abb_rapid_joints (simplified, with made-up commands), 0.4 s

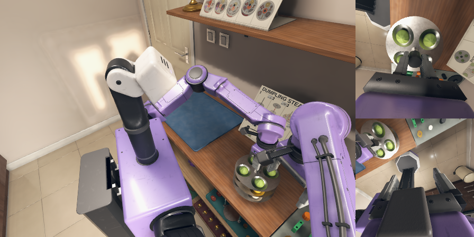R joints 152 54 67 112 0 -131 103, 369 -210 397, 0 0 -100, 0 -100 0, 94. L joints 117 11 71 90 89 93 150, 462 -31 197, 0 0 -100, 96 27 0, 33. Torso joints 766. Base. Camera 70 -373 863, 17 73 -66, 94 -31 -10
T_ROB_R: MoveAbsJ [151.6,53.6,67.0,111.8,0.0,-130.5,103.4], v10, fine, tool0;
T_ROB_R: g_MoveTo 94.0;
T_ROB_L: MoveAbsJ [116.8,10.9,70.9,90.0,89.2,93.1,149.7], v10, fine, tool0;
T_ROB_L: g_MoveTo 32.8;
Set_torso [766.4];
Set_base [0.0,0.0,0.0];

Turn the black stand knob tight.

T_ROB_L: MoveAbsJ [116.7,10.9,70.8,89.9,89.1,93.0,126.9], v10, fine, tool0;
T_ROB_L: g_MoveTo 22.9;
